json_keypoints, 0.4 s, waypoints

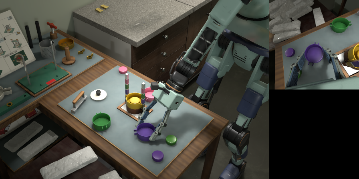R 602 20 38, 64 -2 -77, -3 -100 0, 71. Base. Camera 1164 635 955, -48 -59 -65, -78 63 0
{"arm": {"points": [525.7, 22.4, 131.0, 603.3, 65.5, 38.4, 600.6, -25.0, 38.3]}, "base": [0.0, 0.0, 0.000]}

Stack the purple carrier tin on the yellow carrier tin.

{"arm": {"points": [519.8, 20.4, 283.8, 607.4, 27.6, 191.3, 571.0, -51.5, 191.6]}}
